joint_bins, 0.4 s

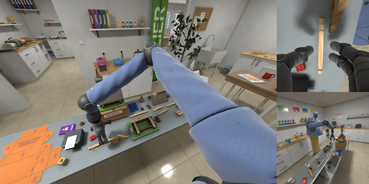R joints 100 1 -115 113 -64 2 10, 530 153 84, -4 -1 -100, -98 -17 4, 37, tips 0 -34 177, 15 26 179, -15 25 178. Torso joints 683. Base. Camera 142 -21 773, 77 -18 -61, -22 -97 0

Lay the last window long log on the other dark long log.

127 128 128 127 128 128 123 47 128 129 127 128 126 127 128 127 127 128 128 128 128
